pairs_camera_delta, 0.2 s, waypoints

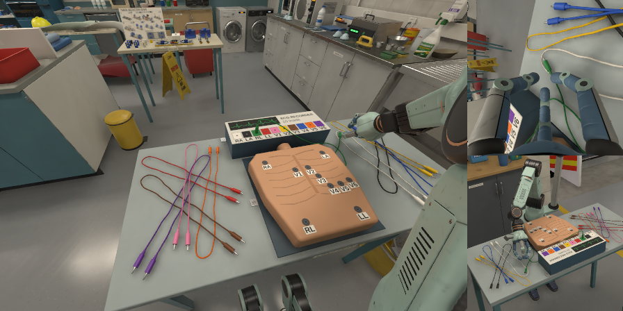R 457 -95 675, 3 1 100, -4 100 -1, 22, tips 0 -20 147, 17 9 146, -16 9 146. Base. Head -13 46. Camera 484, 0 -70 -72

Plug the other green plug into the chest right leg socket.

position x=+0 y=+15 z=+5 rotation rx=+1.4 ry=+0.8 rz=+0.9 grip=+1 thumb thumb_x=+0 thumb_y=+0 thumb_z=+0 index index_x=+0 index_y=+0 index_z=+0 middle middle_x=+0 middle_y=+0 middle_z=+0 | base forward=+0 left=+0 turn_left=+0.0 | head pan=+0.1 tilt=+0.0
